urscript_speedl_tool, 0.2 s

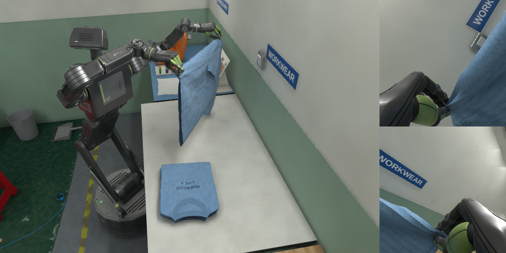R -56 596 1184, 55 82 -17, 78 -58 -25, 0, tips 17 30 123, 21 47 124, 3 44 124, -12 47 121, -28 88 110. L 165 659 1764, 68 71 19, -73 61 31, 0, tips 12 -37 125, 22 -52 126, 5 -51 127, -12 -47 122, -28 -49 110. Base. Camera 1173, -1 61 79, 100 2 0

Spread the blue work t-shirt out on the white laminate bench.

speedl(in_tool([-0.072, -0.007, -0.002, 0.00, -0.09, 0.12]), a=5) # right
rq_move(255) # right
set_thumb([0.000, 0.000, 0.000]) # right
set_index([0.000, 0.000, 0.000]) # right
set_middle([0.000, 0.000, 0.000]) # right
set_ring([0.000, 0.000, 0.000]) # right
set_little([0.000, 0.000, 0.000]) # right
speedl(in_tool([0.089, -0.069, 0.023, 0.04, 0.10, 0.11]), a=5) # left
rq_move(255) # left
set_thumb([0.000, 0.000, 0.000]) # left
set_index([0.000, 0.000, 0.000]) # left
set_middle([0.000, 0.000, 0.000]) # left
set_ring([0.000, 0.000, 0.000]) # left
set_little([0.000, 0.000, 0.000]) # left
set_base([-0.002, -0.001, 0.15])
